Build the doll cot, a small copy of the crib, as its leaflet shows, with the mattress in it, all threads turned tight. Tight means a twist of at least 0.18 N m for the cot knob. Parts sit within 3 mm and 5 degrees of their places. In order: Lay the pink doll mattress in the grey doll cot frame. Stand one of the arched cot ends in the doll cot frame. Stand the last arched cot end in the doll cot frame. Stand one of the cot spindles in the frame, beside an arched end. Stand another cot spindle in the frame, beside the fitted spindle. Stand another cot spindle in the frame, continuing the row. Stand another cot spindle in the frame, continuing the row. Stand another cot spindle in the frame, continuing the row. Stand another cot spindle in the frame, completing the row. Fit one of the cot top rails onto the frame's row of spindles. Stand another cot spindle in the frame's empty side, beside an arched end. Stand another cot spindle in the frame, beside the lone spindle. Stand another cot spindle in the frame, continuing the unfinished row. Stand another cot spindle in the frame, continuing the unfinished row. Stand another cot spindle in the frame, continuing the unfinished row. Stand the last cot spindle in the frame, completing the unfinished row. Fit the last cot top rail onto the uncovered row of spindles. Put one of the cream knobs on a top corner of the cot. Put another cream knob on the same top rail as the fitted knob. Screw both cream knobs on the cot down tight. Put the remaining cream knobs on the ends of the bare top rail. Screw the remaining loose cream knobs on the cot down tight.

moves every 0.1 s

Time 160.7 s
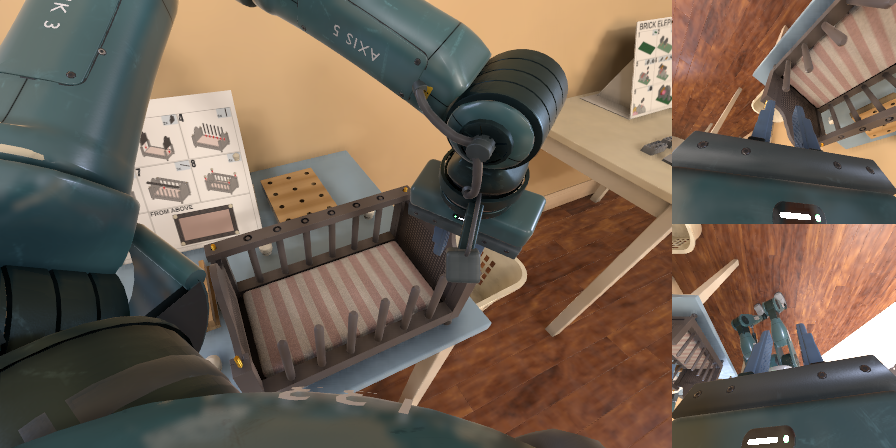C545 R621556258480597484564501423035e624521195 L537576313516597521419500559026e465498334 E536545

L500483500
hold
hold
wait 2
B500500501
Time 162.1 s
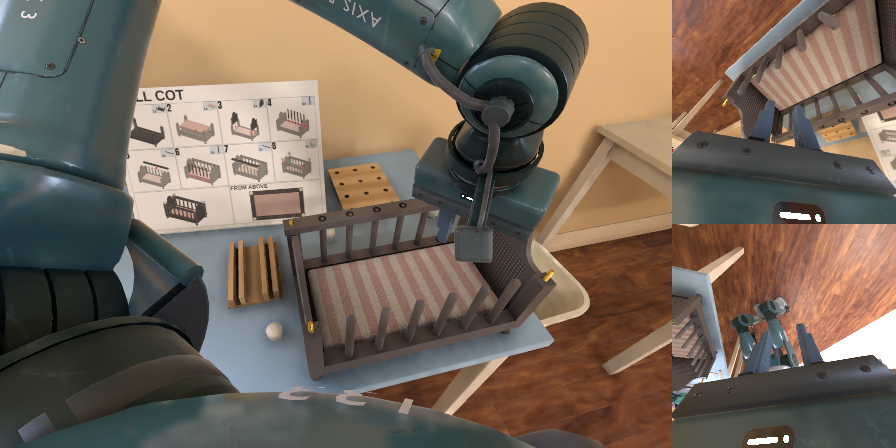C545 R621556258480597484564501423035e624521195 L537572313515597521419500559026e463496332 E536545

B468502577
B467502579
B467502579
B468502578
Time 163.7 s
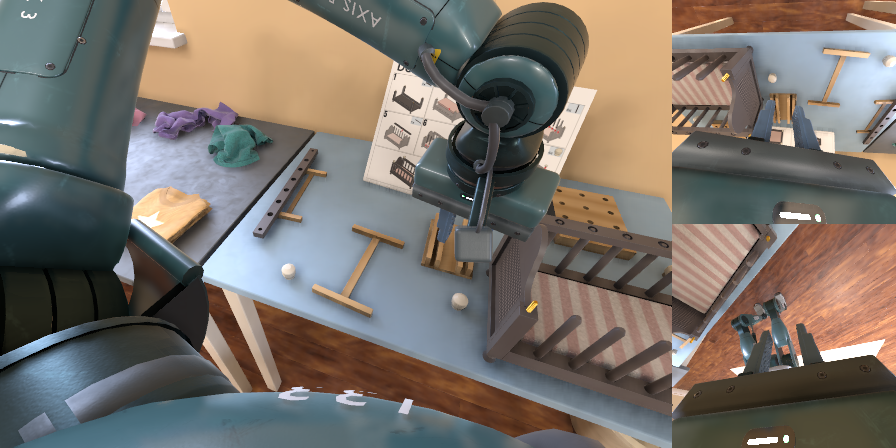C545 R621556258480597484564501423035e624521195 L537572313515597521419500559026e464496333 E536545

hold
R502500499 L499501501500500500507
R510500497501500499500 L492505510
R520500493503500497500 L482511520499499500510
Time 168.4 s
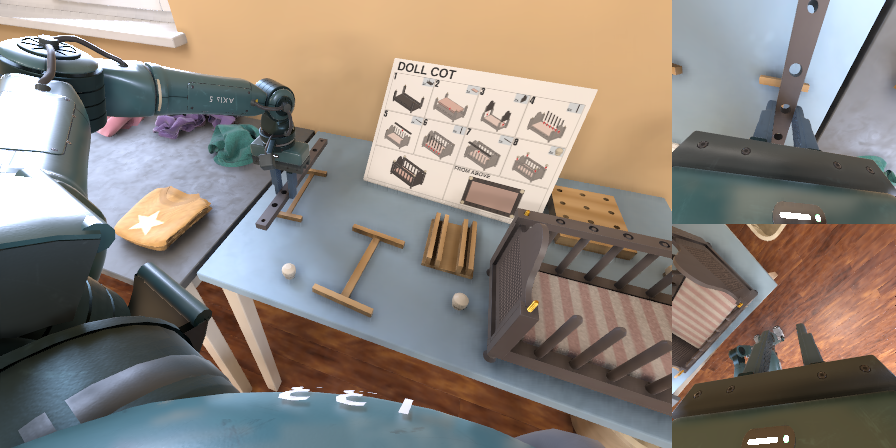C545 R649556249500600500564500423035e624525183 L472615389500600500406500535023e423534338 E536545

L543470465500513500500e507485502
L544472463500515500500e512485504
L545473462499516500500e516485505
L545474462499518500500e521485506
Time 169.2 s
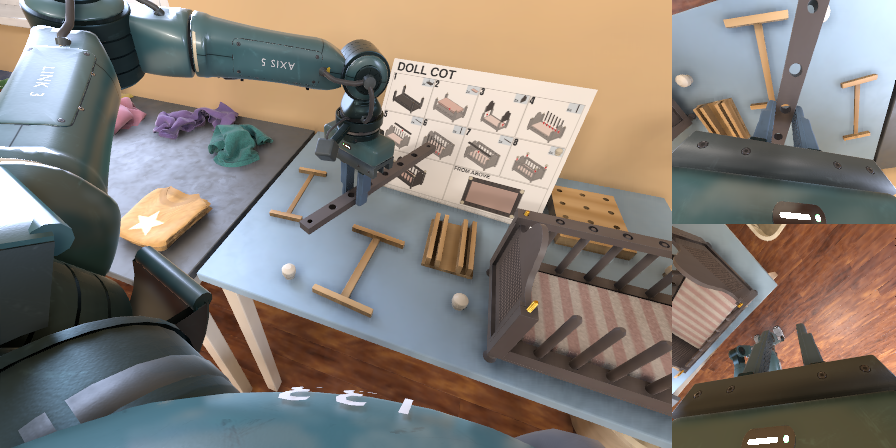C545 R649556249500600500564500423035e623525183 L509592358500600500432500574023e438522342 E536545

L540477466500519500500
L541477466500519499500e535484501
L540477467499519499500
L540477467499519500500
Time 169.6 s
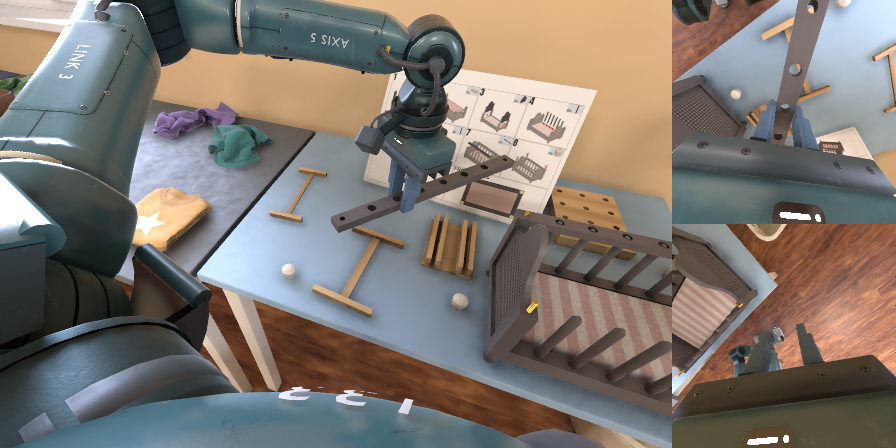C545 R649557249500600500564500423035e624525183 L528581342500600500459500591023e453516342 E536545

L540478467500519500500
L540480466500520499500
L541483466500520499500
L542490465500519500500e545492487
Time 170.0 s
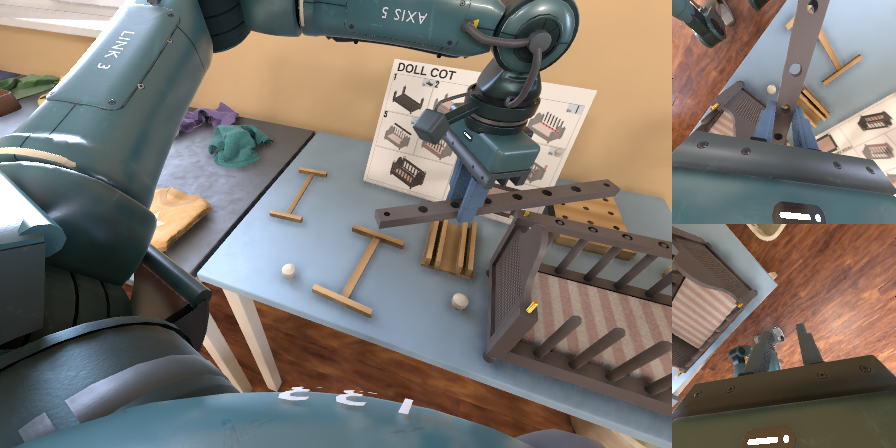C545 R649557249500600500564500423035e624525183 L545573327500600500487500599023e471512340 E536545

L544497464500518500500
L546502462500519499500
L547504460500519499500
L548507459500517499500
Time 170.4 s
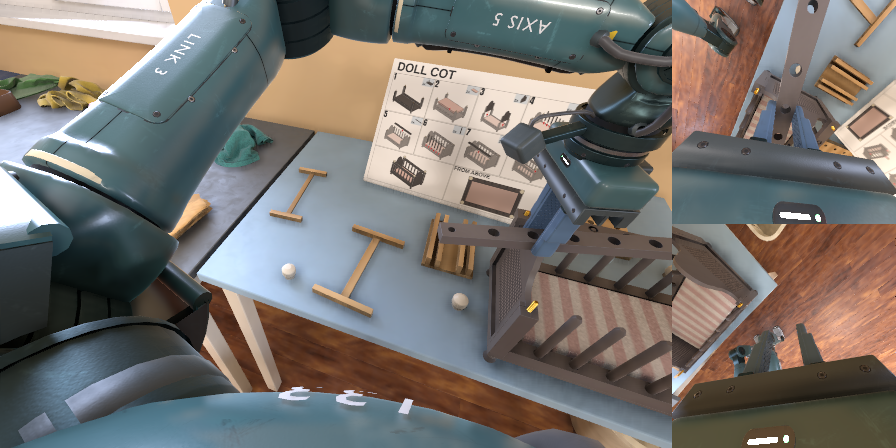C545 R649556249500600500564500423035e624525183 L564573311499600500515500599023e492512332 E536545

L548509460500516499500
L545511463500513499500
L538513469500510499500
L525519480500506499500
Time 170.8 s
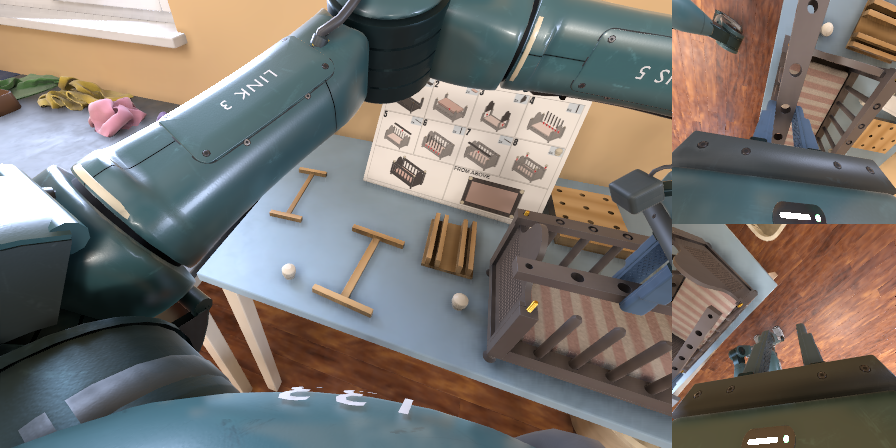C545 R649556249500600500564500423035e623525183 L582577295499600500534500594023e511517319 E536545

L512523491
L504516498
L501506500
L500500501500500500500
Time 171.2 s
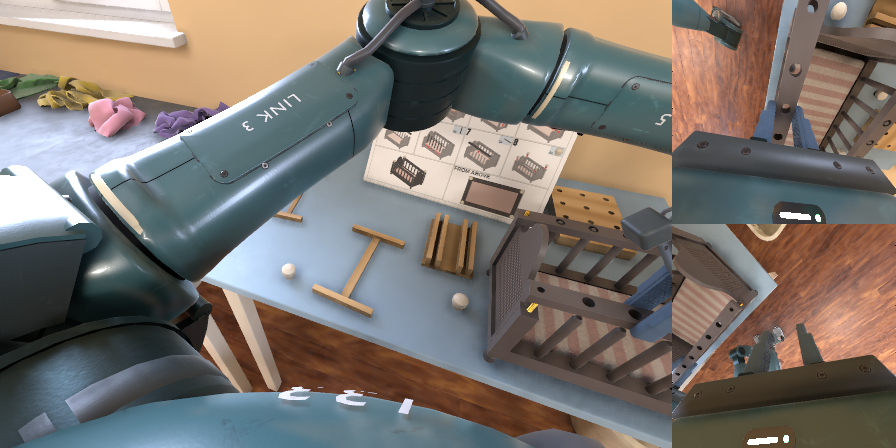C545 R649556249500600500564500423035e623525183 L586583292500600500536500593023e514521317 E536545

L500500501
hold
hold
hold
L501504498
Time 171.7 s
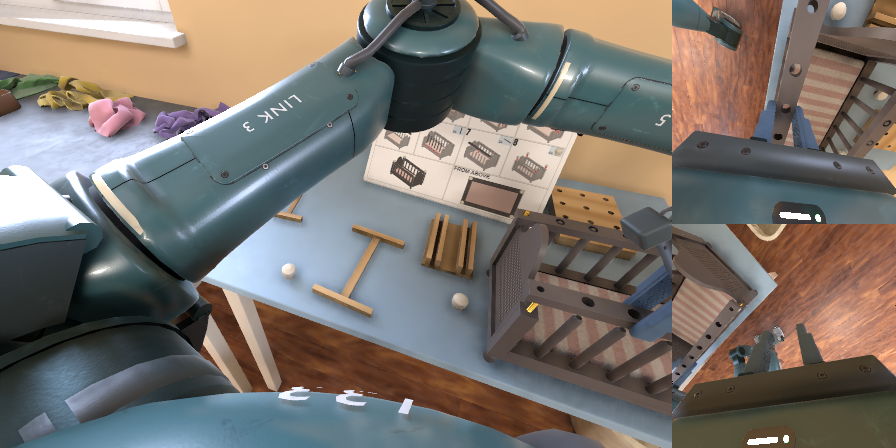C545 R649556249500600500564500423035e624525183 L586583293500600500536500593023e514521317 E536545

L502509496
L501512496
L500512498500501500500
L500512500
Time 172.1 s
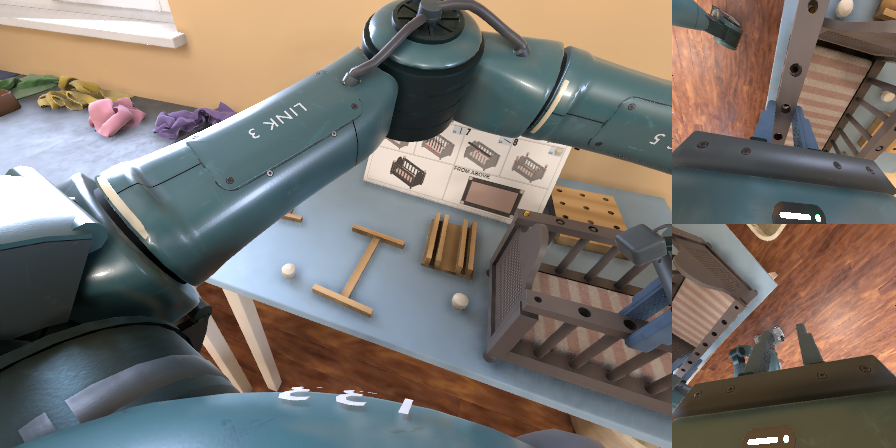C545 R649556249500600500564500423035e624525183 L586588291500600500536500593023e515523316 E536545

L501511500
L500507500
hold
hold
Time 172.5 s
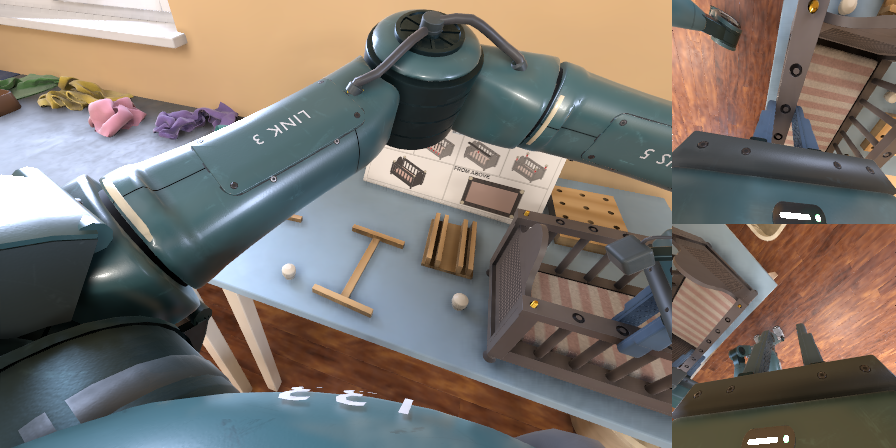C545 R649556249500600500564500423035e624525183 L586591291500600500537500593023e516525316 E536545

L500501500499500500519
hold
L500500500500500500500
hold
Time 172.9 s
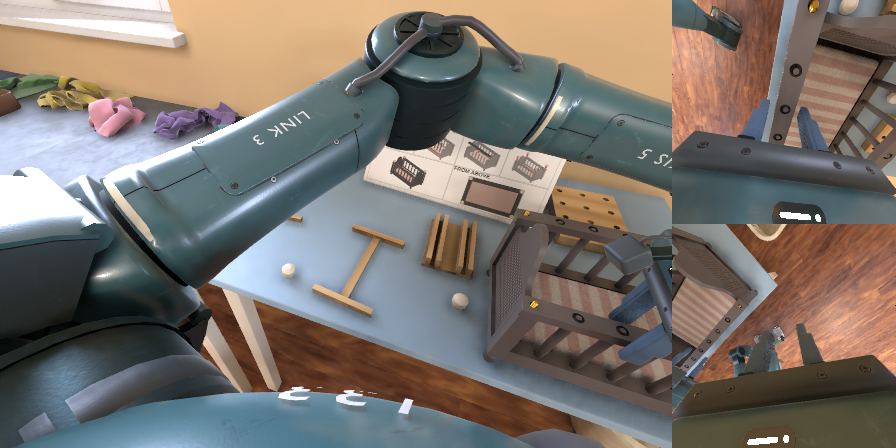C545 R649556249500600500564500423035e623525183 L586591291500600499537501593042e516525316 E536545

L500500500
hold
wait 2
E492500
E468500
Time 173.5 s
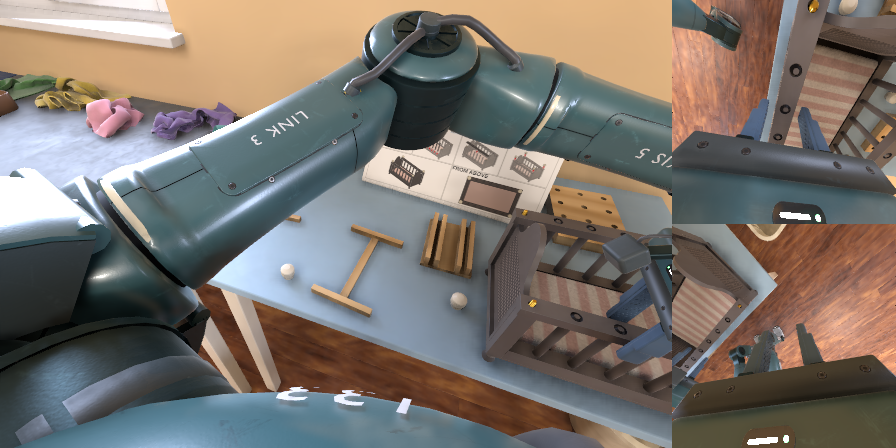C545 R649556251500600500565500424035e624525185 L585591293500600500536501593042e515525317 E535545

E435500
E404500
E389500
E393500
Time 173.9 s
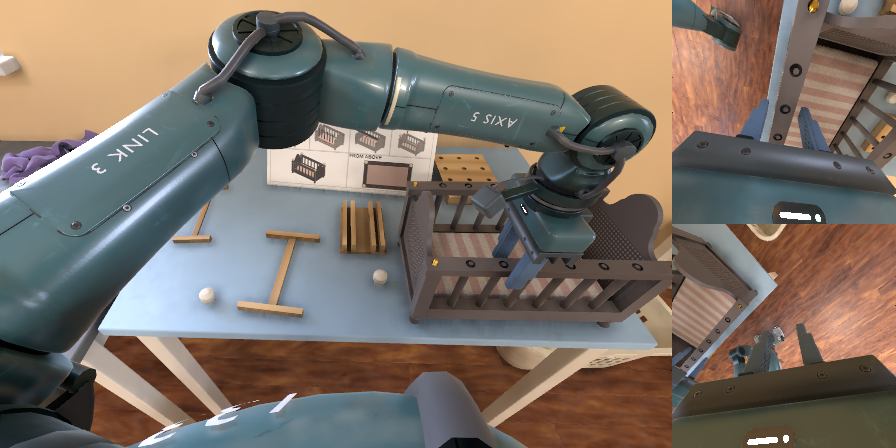C545 R630556305500600500589500454035e632525235 L555591320500600499498501600042e481525316 E513545

E417500
hold
hold
hold
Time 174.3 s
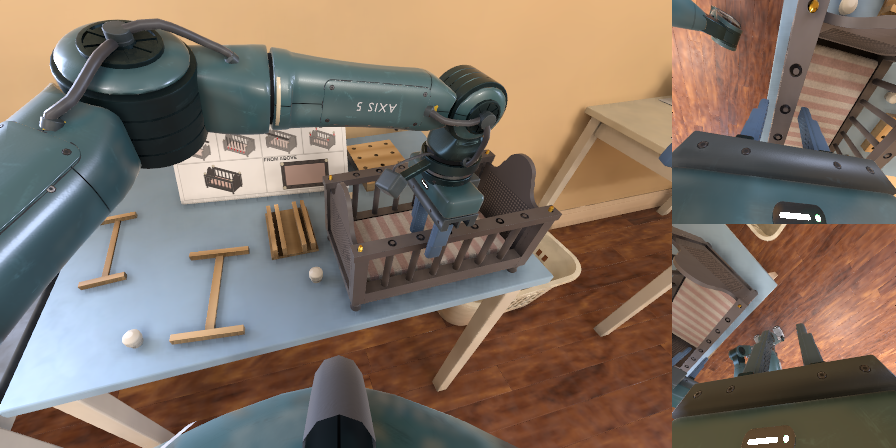C545 R611556332500600500597500474035e628525264 L535591330500600499476501597042e463525310 E500545

hold
hold
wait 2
L500486500
R498500500500500500505 L498473500500499500500
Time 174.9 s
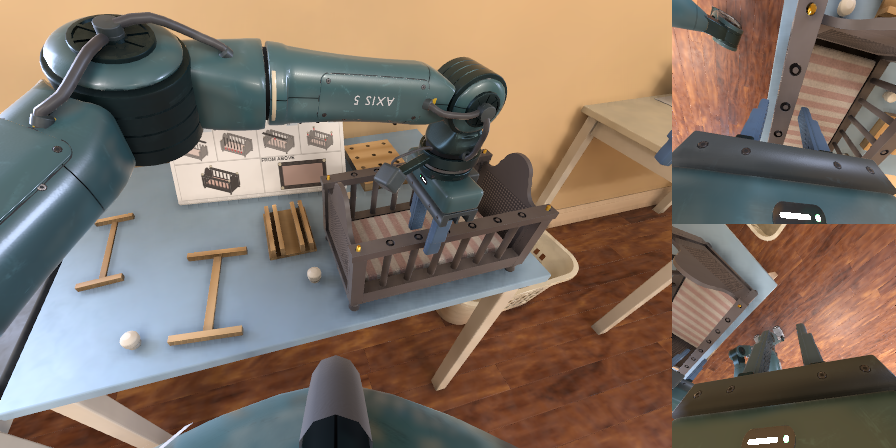C545 R610556333500600500597500475035e628525265 L534589330500600499475501597042e462524309 E500545

R485502501500502499500 L489469498500497500500
R470505502501504498505 L477476495500494500500
R454507503502506497500 L461487492500489500500e460482502
R443508503502509496500e489490518 L450497490500484500500e448483500
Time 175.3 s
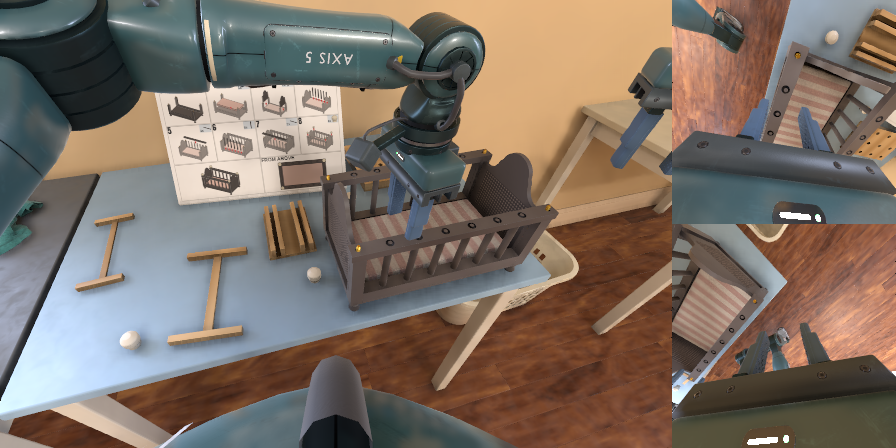C545 R598558334503600501595498470044e626524268 L524579328500600500466500594042e452517309 E500545

R438509503502512496500 L443503489500479500500
R438508503503513495500 L441506488499477500500
R439509503504514495500 L443513488499475500500
R439509503505515495500e469486534 L444520489500473500500
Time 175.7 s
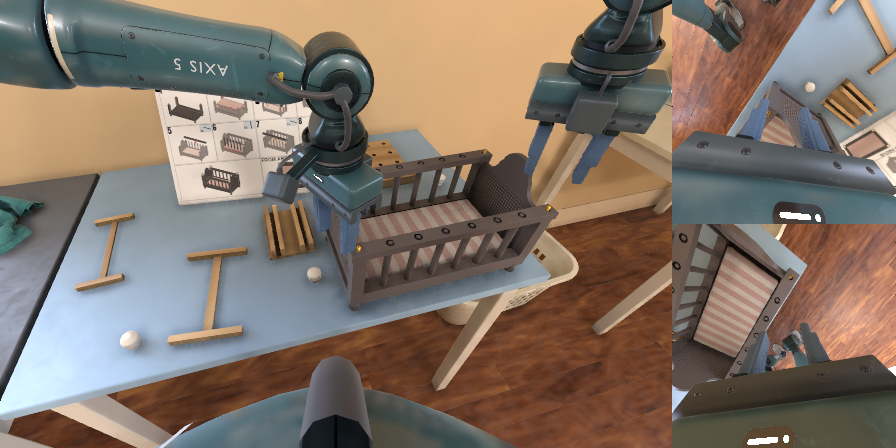C545 R569562335512599505586492450044e617519280 L497583323501600500434501575042e428513307 E500545

R438509504506516495500e463484535 L444523489500472501500
R437508503506517494500 L443523488499472501500
R439509503507517495500 L445523489499471500500
R438509504507516495500 L444523489500470500500
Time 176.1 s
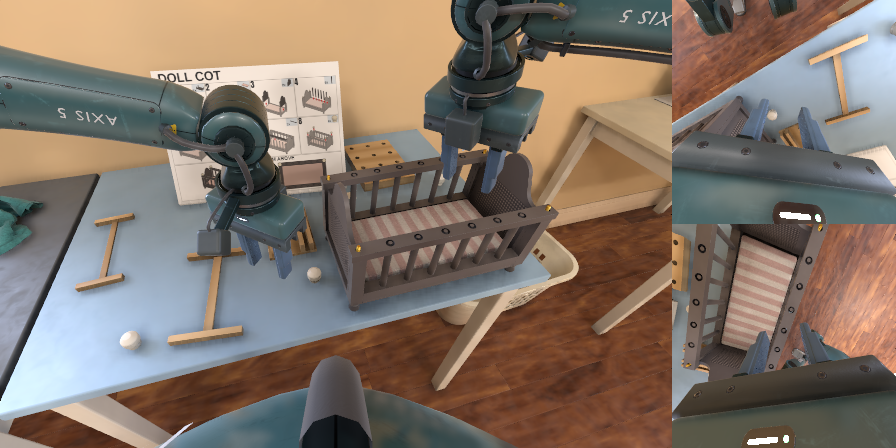C545 R543566337522597510571491430044e599513295 L474593318501600499409501541042e406515300 E500545

R438509504507515495500 L444523488500471501500e456508473
R438509503508515496500 L444523488500472501500e457509469
R439508503508514496500 L445523489500473500500e460512466
R439509503507513497500 L444523489500473500500e459519461
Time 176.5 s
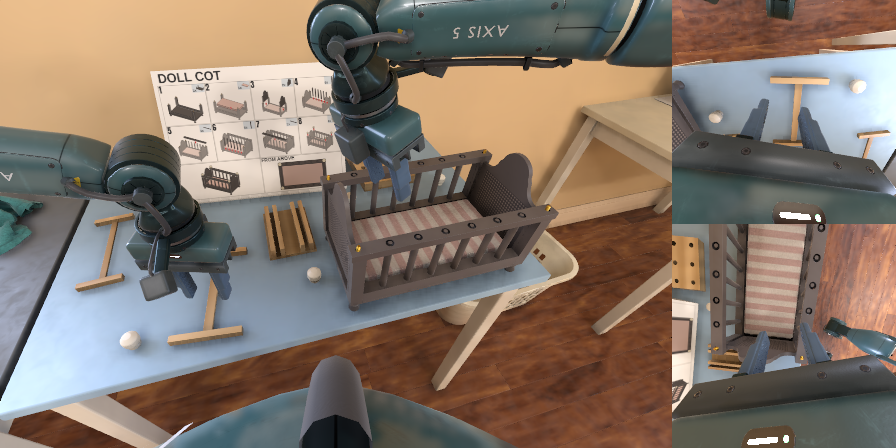C545 R517570338532594514554494416044e573511306 L450603314501600500400501501042e387520287 E500545

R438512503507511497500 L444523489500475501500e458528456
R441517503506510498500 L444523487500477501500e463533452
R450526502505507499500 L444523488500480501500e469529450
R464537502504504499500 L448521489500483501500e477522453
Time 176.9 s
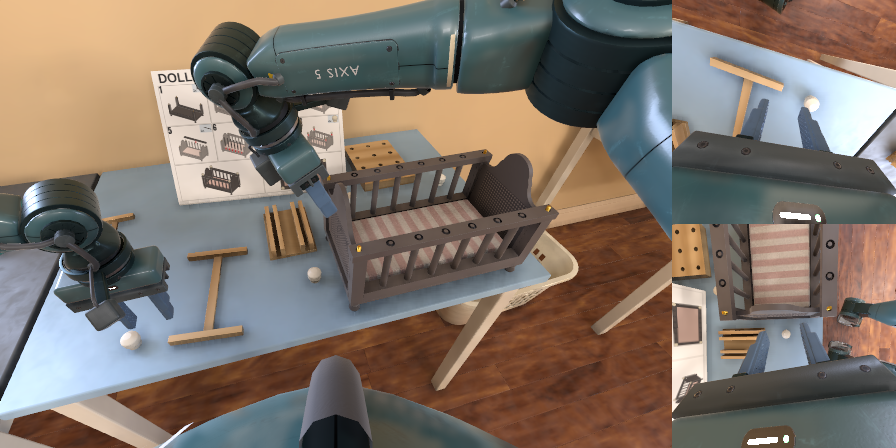C545 R494579339537592516542499409044e546516309 L427613309501600500405501469042e372533267 E500545

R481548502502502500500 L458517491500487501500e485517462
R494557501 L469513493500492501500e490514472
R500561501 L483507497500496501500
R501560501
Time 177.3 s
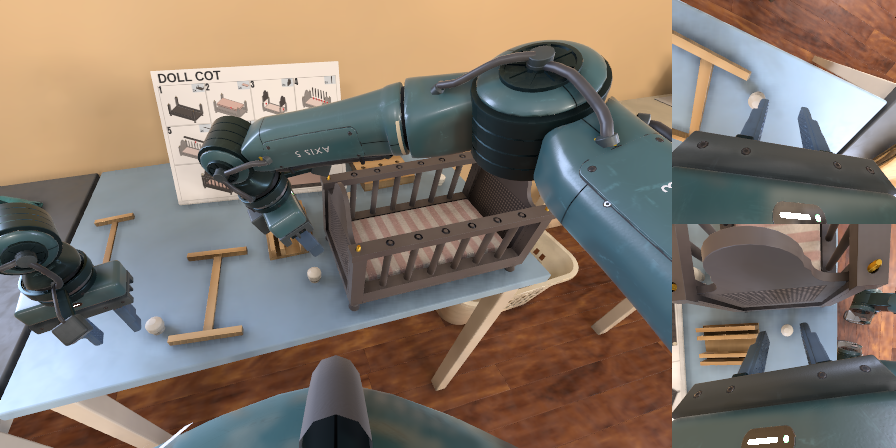C545 R491603340537591516541499409044e538529310 L416617307500600500409500459042e367538254 E500545

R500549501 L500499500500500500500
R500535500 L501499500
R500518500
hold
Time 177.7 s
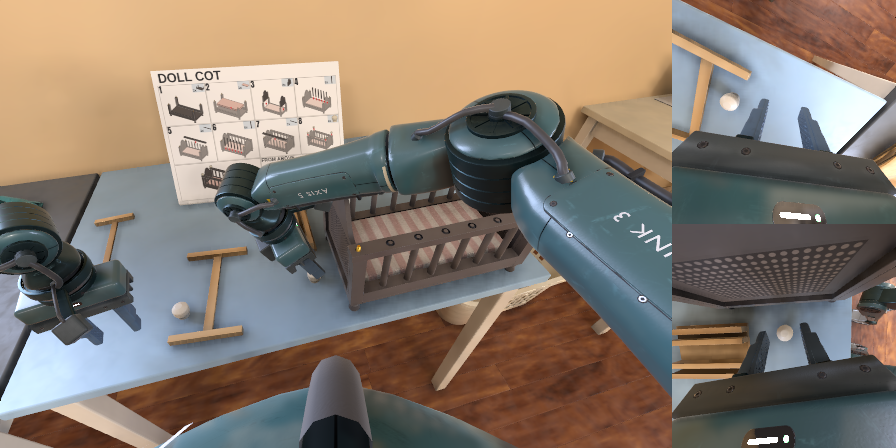C545 R491615340537591516541499409044e536538310 L416616307500600500409500459042e367538254 E500545

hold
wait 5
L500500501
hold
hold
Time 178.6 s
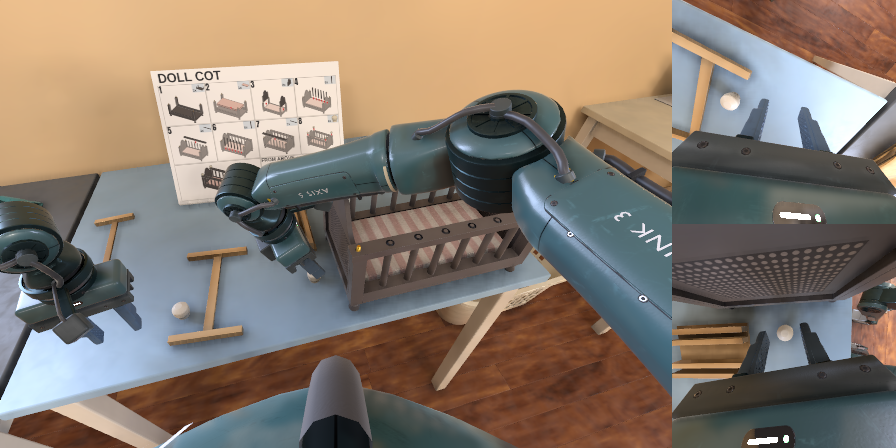C545 R491615340537592516541500409044e536538310 L416616307500600500409500459042e367538254 E500545

hold
R501485499
R502468499 L502500501
R502451500 L514500506500497499500
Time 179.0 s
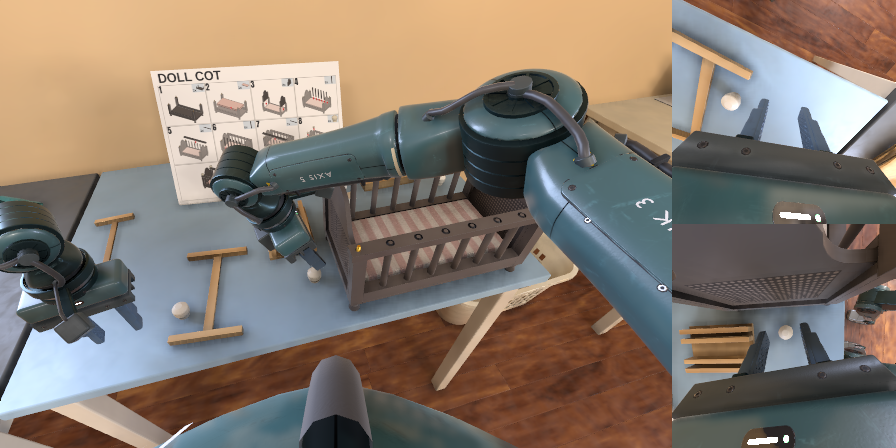C545 R491607340537592517541500409044e538534311 L417616307500600500409500459042e367538255 E500545

R503443499 L527500512500492497500
R506437499 L542500519499486494500
R510439497 L552500523498481492500
R519448495e521467495 L559499526497477491500
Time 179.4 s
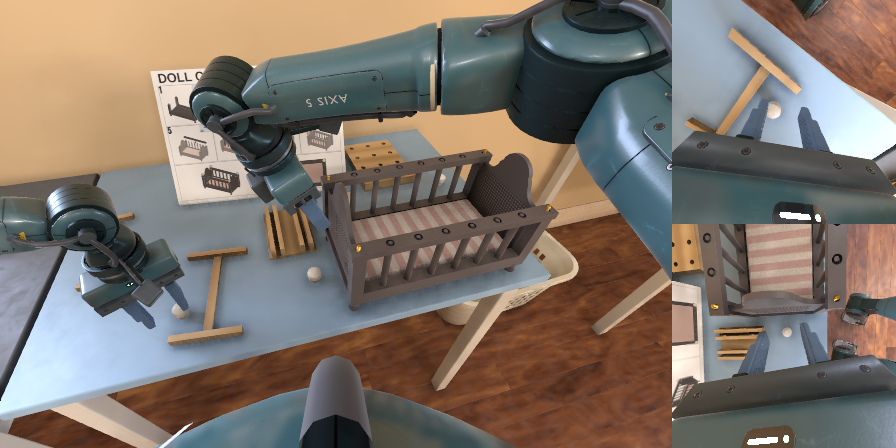C545 R494581339536592517541500409044e544520309 L436617315509600499421506439042e373536270 E500545

R529461492e530471495 L560499526496473490500
R543472489 L560499526495472489500
R554477486 L560499526494471488500e529503536
R560481485 L560499526493472489500e531505534
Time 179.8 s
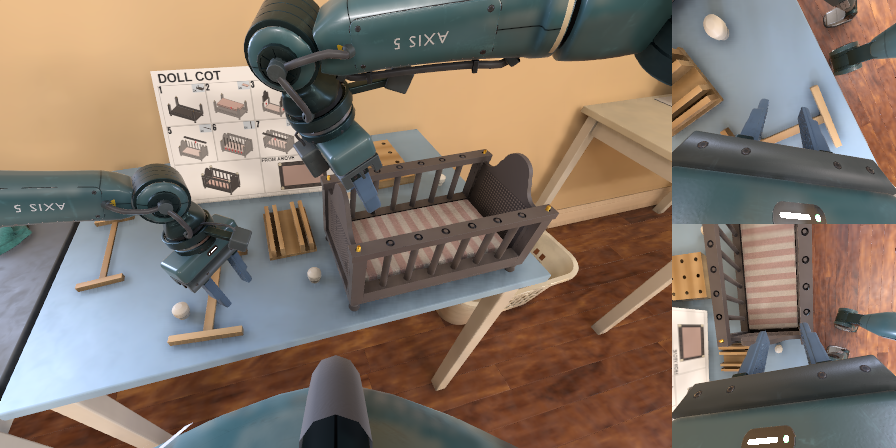C545 R513569333536592517542501409044e562509307 L461616326525597497453509412042e385538288 E500545

R561482485 L559499526492474489500e534507532
R561482485e556481475 L557499526492477490500
R561483484e555482469 L554498525493480492500
R559482483e554491468 L544498520495485494500
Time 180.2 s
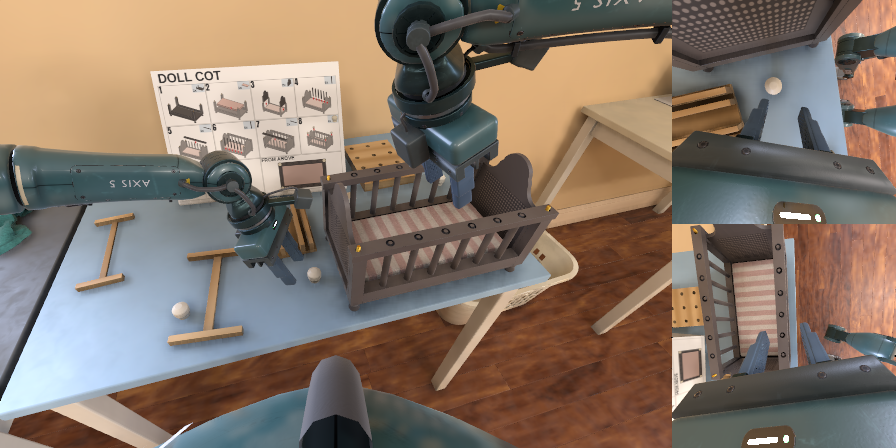C545 R539561327536592518542501409044e587502297 L485616336538592496484502401042e401541301 E500545

R558483485e551500468 L532499515497491496500
R547486488e541504472 L516500509498496498500
R534491491e527500476
R518495496e512497486
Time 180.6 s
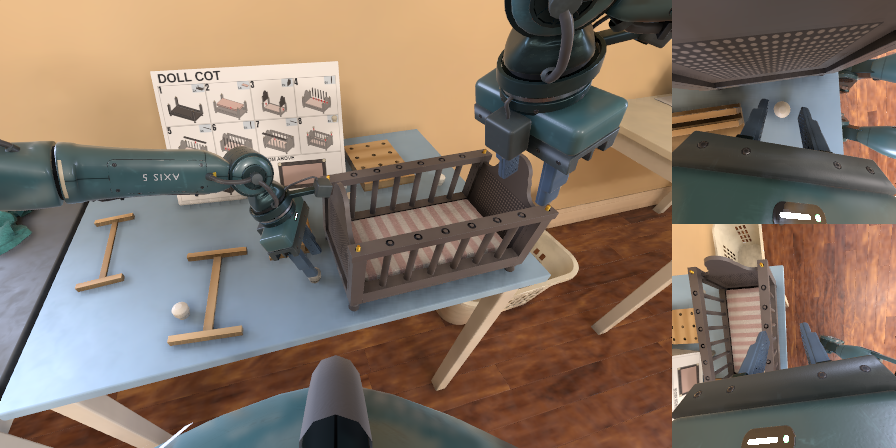C545 R557556322536592518542501409044e604502285 L491616339540591495490499400042e407542305 E500545

R507498499 L499500500501500500500
hold
hold
hold
L500510499
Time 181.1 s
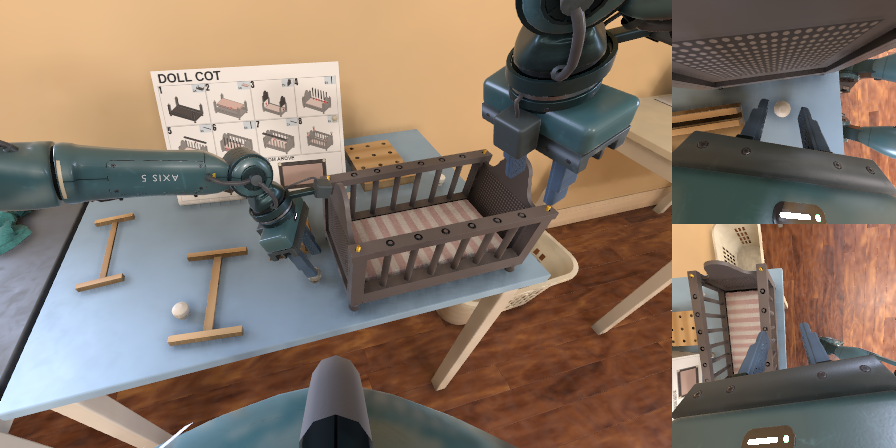C545 R557556322537591517542500409044e606502283 L491616339540591496490500400042e407542304 E500545

L500521499
L500526499
L500523500
L500514500
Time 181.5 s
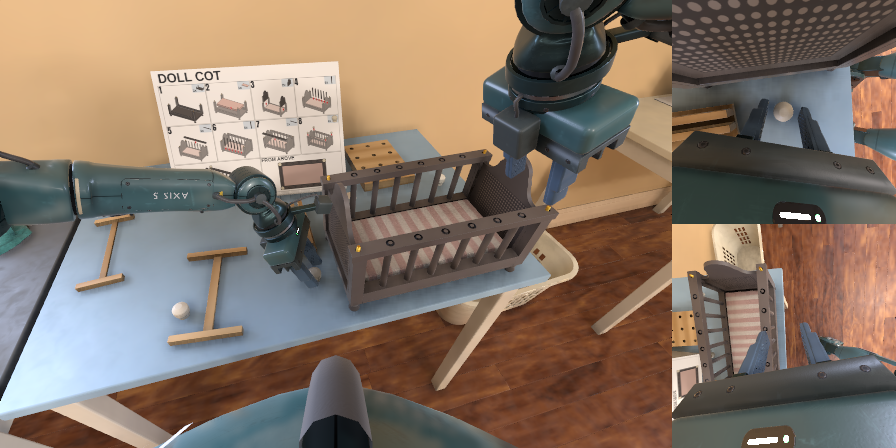C545 R557556322537591517541500409044e606502283 L491625339541591496490500401042e409547305 E500545

L499505500
hold
L500500500500500500460
L500500500500500500460
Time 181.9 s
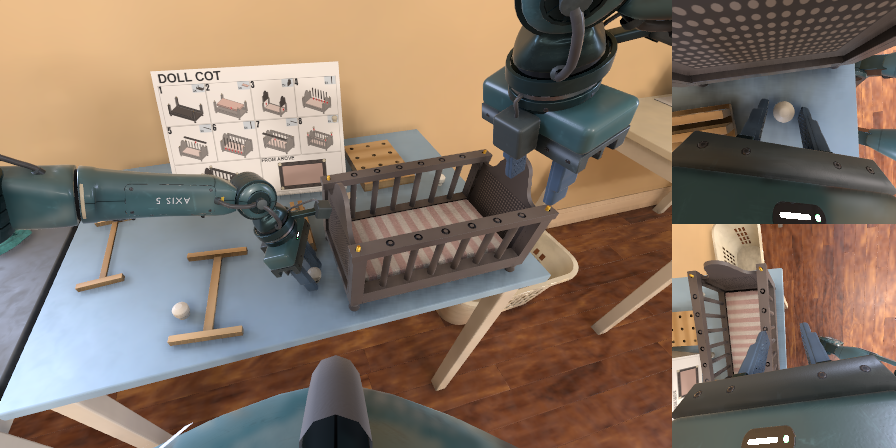C545 R557556322537591517541500409044e606502283 L491626339541591496490500401040e409548305 E500545

L500500500500500500460
hold
hold
hold
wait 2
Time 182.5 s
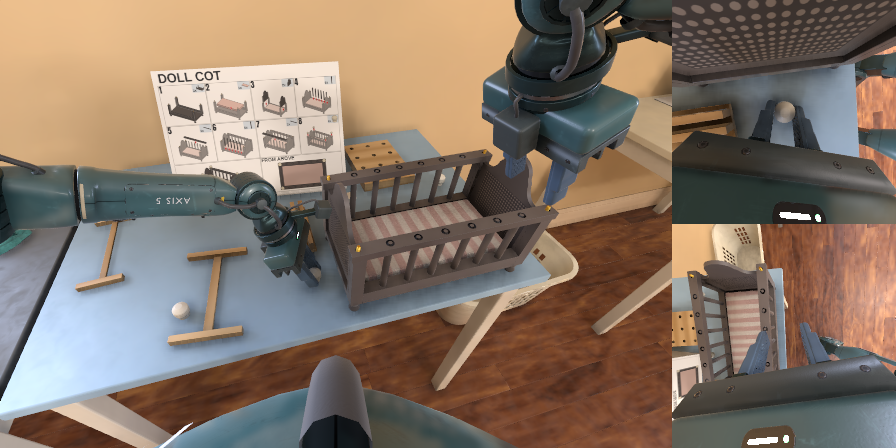C545 R557556322537591517541500409044e606502283 L491626339540591496490500401026e409548305 E500545

L499487499
L496473498
L486462494
L475458489
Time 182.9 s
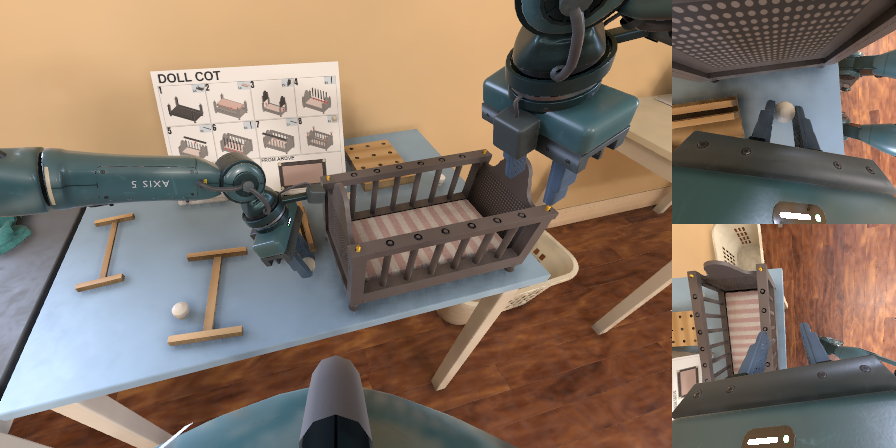C545 R557556322537591517541500409044e605502283 L487615337540591496490500400026e405543303 E500545

L469453487
L469452486
L469453485
L469453485
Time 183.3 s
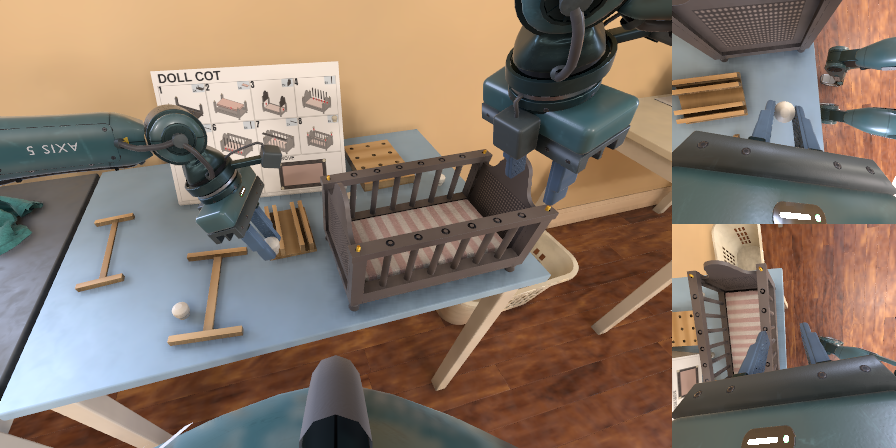C545 R557556322537591517541500409044e606502283 L474595332540591497490501400026e391533293 E500545

L469453485
L468452486
L469452486
L469453486
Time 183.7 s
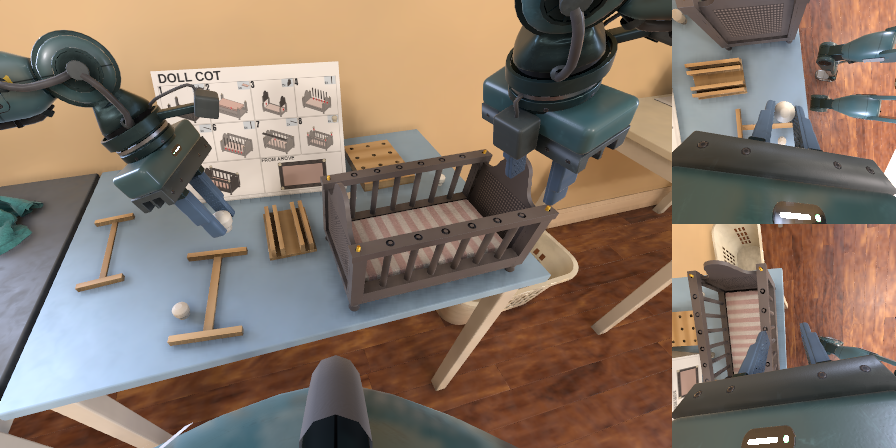C545 R557556322537591517541500409044e606502283 L461574326540591497490501400026e381528281 E500545

L469454486e485489474
L471456486e487489475
L477464489
L483474492
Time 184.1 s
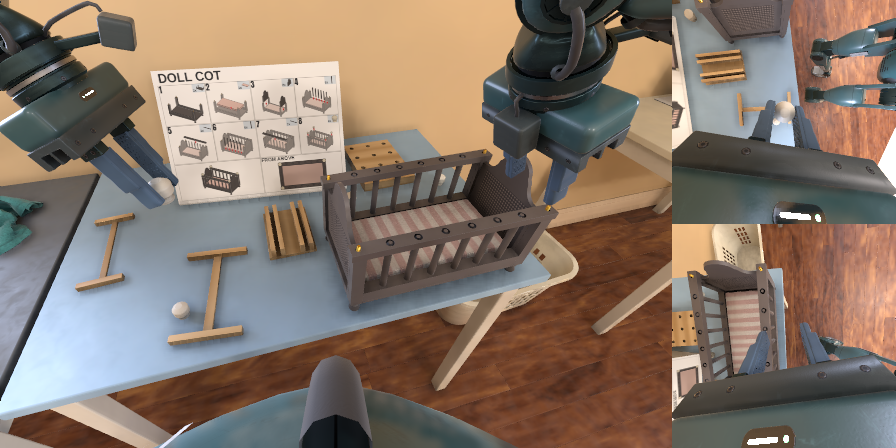C545 R557556322537591517541500409044e606502283 L450558321540591497490501401026e375524271 E500545

L491487496
hold
hold
L500500501
hold
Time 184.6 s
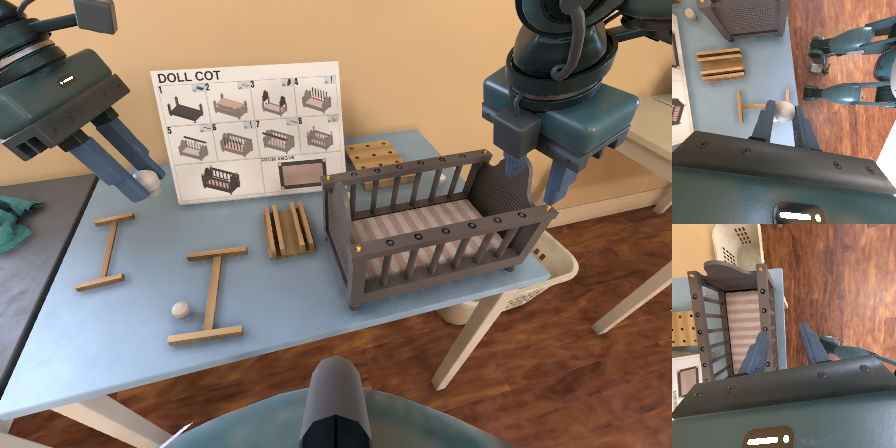C545 R557556322537591517541500409044e606502283 L448556320540592496490500401026e375523270 E500545

L500500500 B503497500
B507492500
B513486500
B518481500
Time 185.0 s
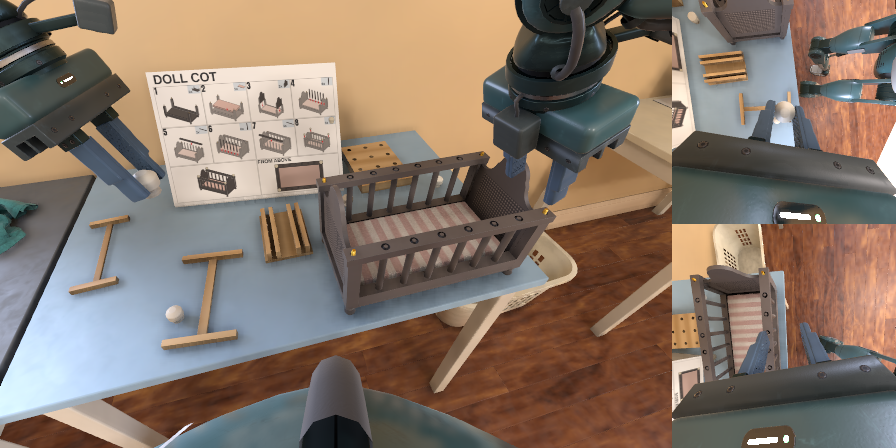C545 R557556322537591517541501409044e606502283 L448556320540591496490500401026e375523270 E500545

B522476500
B526472500
B530468500
B532466500
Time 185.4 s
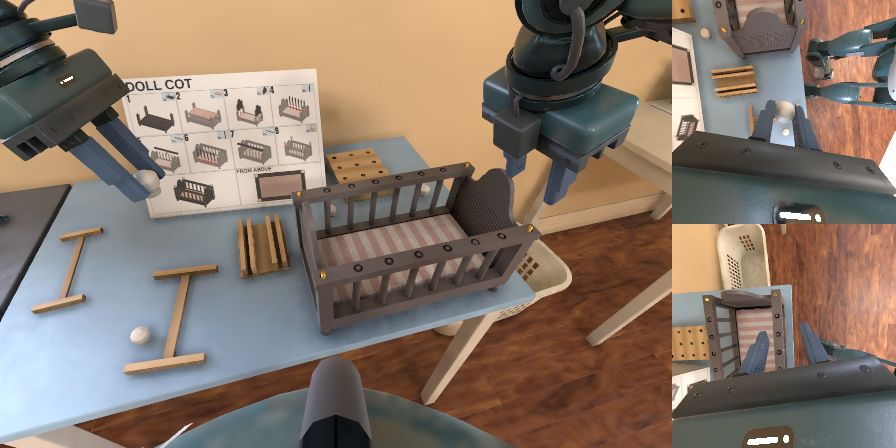C545 R557556322537591517541501409044e607502285 L448556320540592496490500401026e377523272 E500545

B533464500
B534463500
B534463500
B534464500
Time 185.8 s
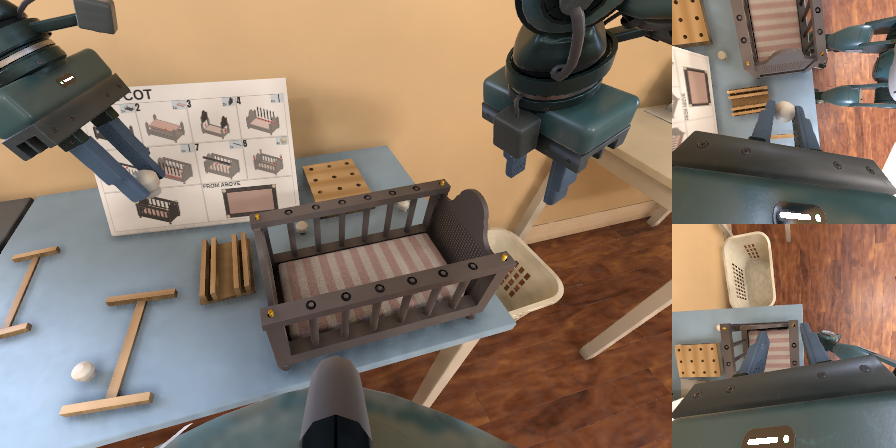C545 R557556322537591517541500409044e607502285 L448556320540592496490500401026e377523272 E500545

B532466500
B530469500
B526472500
B522476500
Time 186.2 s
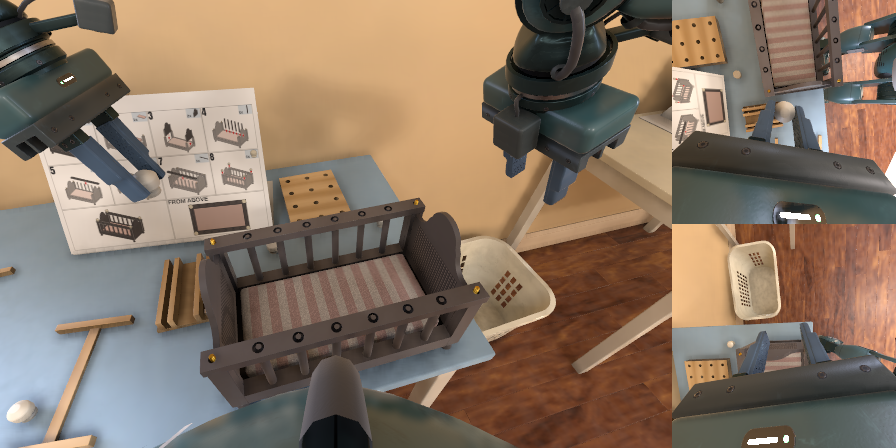C545 R557556322537591517541500409044e605502283 L448556320540592496490500401026e375523270 E500545

B517481500
B512487500
B508492500
hold
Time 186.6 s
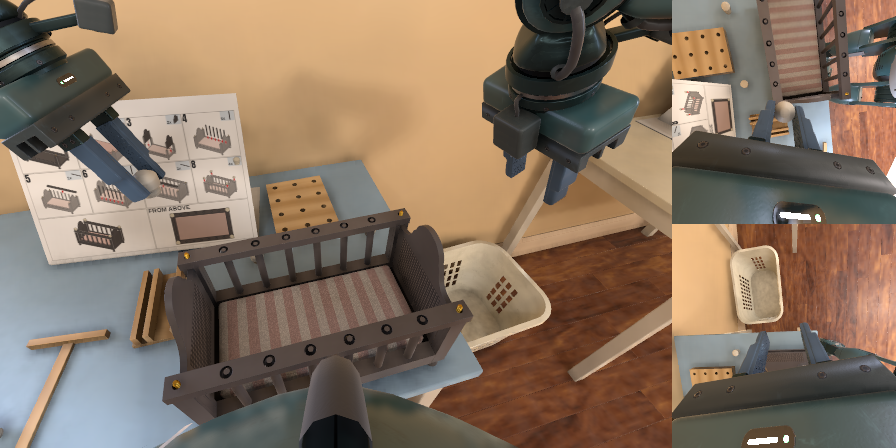C545 R557556322537591517541500409044e605502283 L448556320540592496490500401026e375523270 E500545

hold
hold
hold
hold
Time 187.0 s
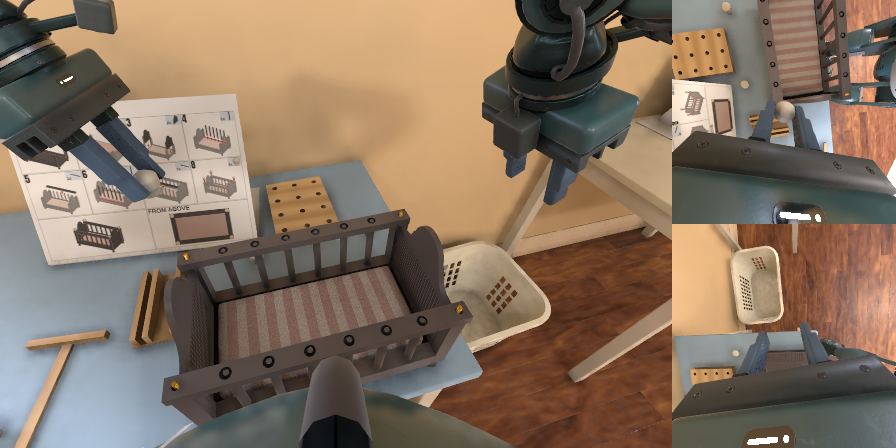C545 R557556322537591517541500409044e606502283 L448556320540592496490500401026e375523270 E500545

R495509508499499501500
R488520516498497501500
R482531525497494502500
R478537531495492504500
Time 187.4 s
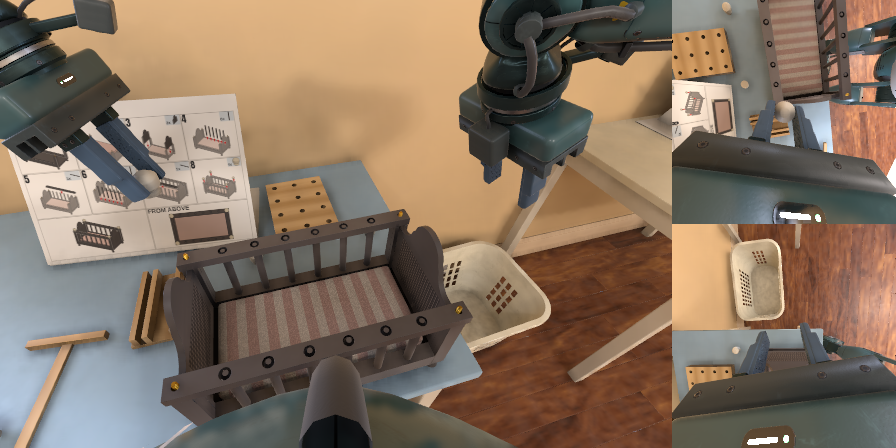C545 R554561326535592516544499410044e602505289 L448556320540592496490500401026e375523270 E500545

R475541534494490505500
R474542535494489506500
R473542534494488507500e478523523
R474542534494487508500e478524521
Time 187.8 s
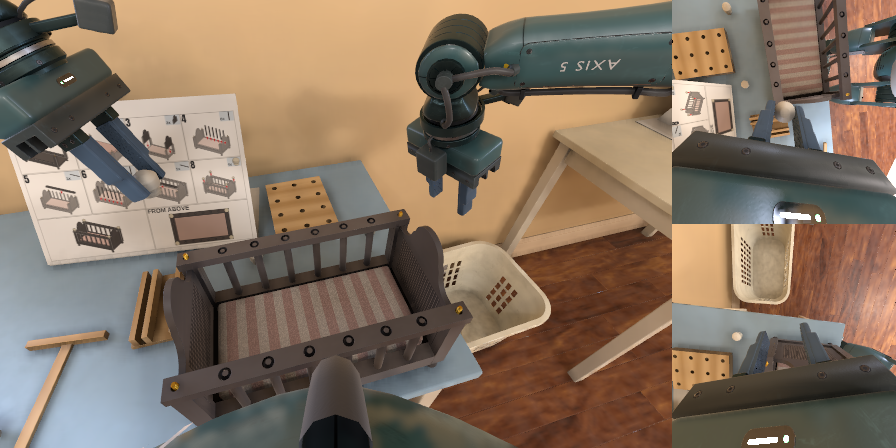C545 R542580342525596511558494419044e592514300 L448556320540592496490500401026e375523270 E500545

R474542534494487509500
R473542535494487509500
R473542535495488509500
R473541534495489508500
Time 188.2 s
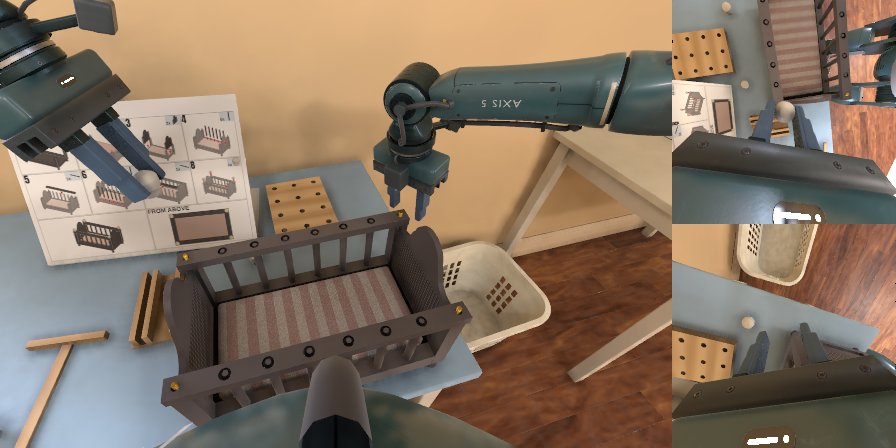C545 R531598357511599505572495431044e581527308 L448556320540592496490500401026e375523270 E500545

R474540533496490508500
R475537532497492507500
R480530526499494505500
R486521519500496503500
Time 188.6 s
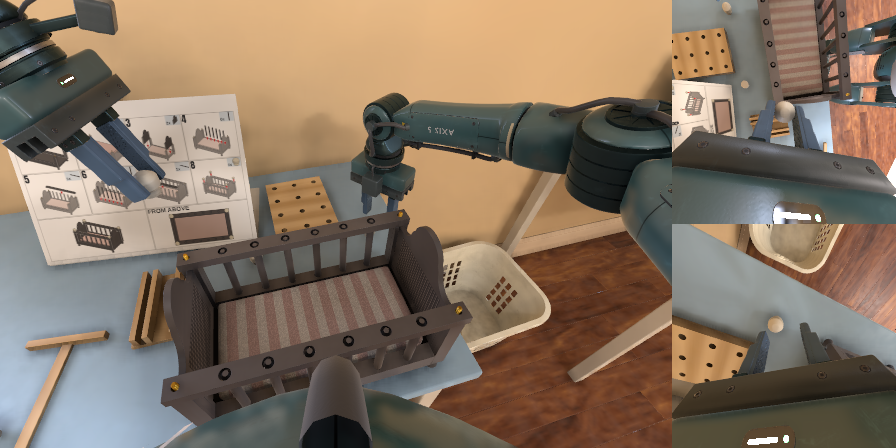C545 R522614369502600500580498440044e566541313 L448556320540592496490500401026e375523270 E500545

R492511511500498502500
hold
hold
hold
